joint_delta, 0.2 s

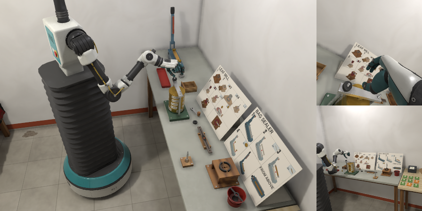R joints 11 14 113 -24 -71 36, 513 -382 278, 37 -27 -89, 72 -52 45, 38, tips 15 20 125, 24 73 125, 7 74 125, -10 40 66, -22 39 59. Torso joints 429. Base. Camera -400 -1476 1215, 44 63 -65, 82 -57 0

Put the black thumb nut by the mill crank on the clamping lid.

R499502500502500502499t500500500i500500500m500500500r500500500l500500500 B493486509
